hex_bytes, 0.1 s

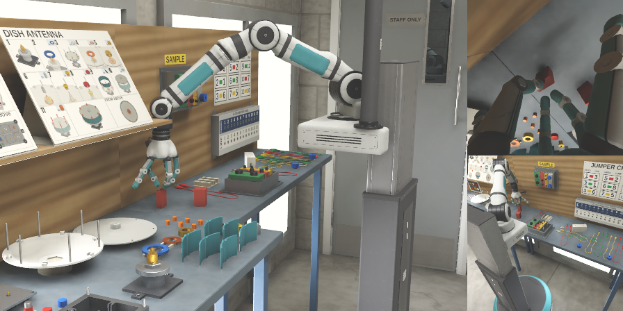R -235 457 1863, 0 100 0, 94 0 -35, 20, tips 0 -18 147, 113 -37 129, 11 14 146, -11 15 147, -112 -37 129. Base. Camera 540, 0 19 98, 100 0 0

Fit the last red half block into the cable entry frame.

806804821800800800DEB800800800800800800800800800800800800800800800800800800
